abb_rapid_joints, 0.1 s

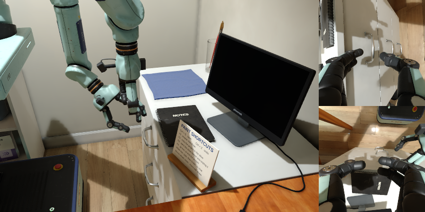R joints 16 39 10 113 -59 41 -67, 538 -290 283, 0 0 -100, 0 100 0, 30, tips 0 -27 159, 15 25 160, -15 26 160. L joints -47 87 -19 111 22 -57 46, 549 -139 120, 61 -37 -70, -75 -1 -66, 54, tips 0 33 176, 15 -32 178, -15 -55 179. Torso joints 537. Camera 474 -998 714, 18 83 -52, 98 -22 0
T_ROB_R: MoveAbsJ [15.9,38.8,9.7,113.1,-59.4,41.3,-66.8], vmax, fine, tool0;
T_ROB_R: g_MoveTo 30.0;
T_ROB_R: Set_thumb [0.0,-27.0,159.1];
T_ROB_R: Set_index [15.2,25.3,160.1];
T_ROB_R: Set_middle [-15.2,25.7,160.1];
T_ROB_L: MoveAbsJ [-46.6,87.1,-19.3,110.9,21.7,-56.8,45.9], vmax, fine, tool0;
T_ROB_L: g_MoveTo 54.4;
T_ROB_L: Set_thumb [0.0,33.0,176.4];
T_ROB_L: Set_index [15.2,-32.5,178.3];
T_ROB_L: Set_middle [-15.2,-55.4,179.0];
Set_torso [537.5];

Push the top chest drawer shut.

T_ROB_R: MoveAbsJ [15.7,38.7,9.7,113.1,-59.4,41.4,-66.7], vmax, fine, tool0;
T_ROB_R: g_MoveTo 30.1;
T_ROB_R: Set_thumb [0.0,-26.9,159.1];
T_ROB_R: Set_index [15.2,25.6,160.3];
T_ROB_R: Set_middle [-15.2,25.2,160.0];
T_ROB_L: MoveAbsJ [-47.2,84.9,-18.9,115.2,22.5,-58.9,46.3], vmax, fine, tool0;
T_ROB_L: g_MoveTo 43.3;
T_ROB_L: Set_thumb [0.0,33.1,176.4];
T_ROB_L: Set_middle [-15.2,-32.5,178.5];
